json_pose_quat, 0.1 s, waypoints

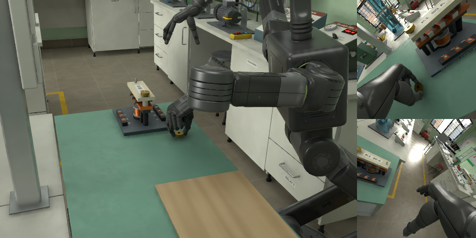R 415 -287 219, 0 0 -100, 100 0 0, 96, tips 15 -12 123, 21 106 124, 4 106 125, -13 107 122, -28 104 102. L 422 78 17, 0 0 -100, -95 -32 0, 11, tips 15 -29 124, 15 -66 125, 7 -43 67, -10 -40 60, -21 -40 54. Base. Camera 436 1139 556, -1 -91 -42, -100 0 2
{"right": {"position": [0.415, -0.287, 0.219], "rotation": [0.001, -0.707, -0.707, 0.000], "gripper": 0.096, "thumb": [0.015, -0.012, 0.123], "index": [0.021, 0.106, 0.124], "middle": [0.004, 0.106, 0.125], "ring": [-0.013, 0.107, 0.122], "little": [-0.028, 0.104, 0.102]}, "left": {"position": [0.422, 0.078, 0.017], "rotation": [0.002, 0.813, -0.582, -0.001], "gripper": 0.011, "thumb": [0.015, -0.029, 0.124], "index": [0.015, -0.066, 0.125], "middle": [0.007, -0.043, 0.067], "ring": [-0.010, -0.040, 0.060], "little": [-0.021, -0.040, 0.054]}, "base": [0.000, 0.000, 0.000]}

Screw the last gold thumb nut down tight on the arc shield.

{"right": {"position": [0.415, -0.286, 0.219]}, "left": {"position": [0.433, 0.065, 0.102], "rotation": [0.002, 0.812, -0.584, 0.001], "gripper": 0.000, "thumb": [0.015, -0.036, 0.123], "index": [0.016, -0.059, 0.123], "middle": [0.007, -0.044, 0.065], "ring": [-0.010, -0.041, 0.058], "little": [-0.021, -0.041, 0.053]}}
